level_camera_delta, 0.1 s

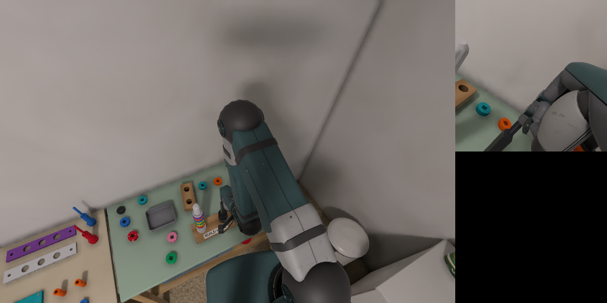R -20 835 422, -20 93 30, -30 -35 89, 0, tips 21 44 80, 17 48 125, 6 43 74. Base. Camera 1056, 0 78 63, 100 0 0

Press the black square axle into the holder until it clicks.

R500515501498500499500t500500500i500499500m500500500 B500500500
